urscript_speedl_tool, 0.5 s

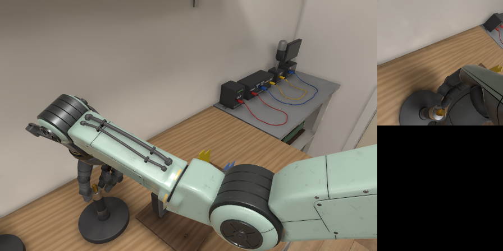R -224 504 400, -18 94 -28, 39 33 86, 39, tips 20 27 149, 31 85 149, 8 86 150, -13 48 79. Base. Camera 641, 2 59 81, 100 -3 0

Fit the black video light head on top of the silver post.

speedl(in_tool([0.002, -0.021, -0.061, -0.13, -0.14, -0.66]), a=5)
rq_move(170)
set_thumb([0.000, 0.000, 0.000])
set_index([0.000, 0.000, 0.000])
set_middle([0.000, 0.000, 0.000])
set_ring([0.000, 0.000, 0.000])
set_base([0.000, 0.000, 0.000])
